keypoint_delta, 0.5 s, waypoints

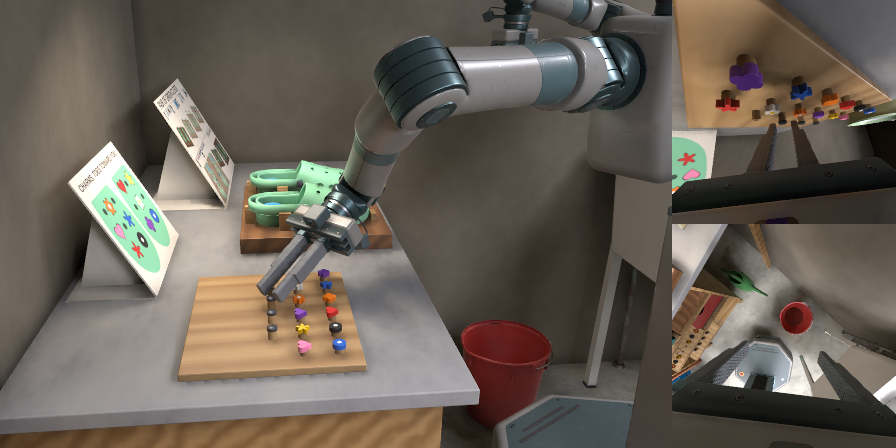R 461 253 1713, 0 100 0, 80 0 60, 128. L -101 456 949, -58 50 -65, 74 0 -67, 27. Base. Camera 501, 0 34 94, 100 0 0

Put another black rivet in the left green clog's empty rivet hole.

R500500500500500500500500500 L500503500480498519520498483 B500500500
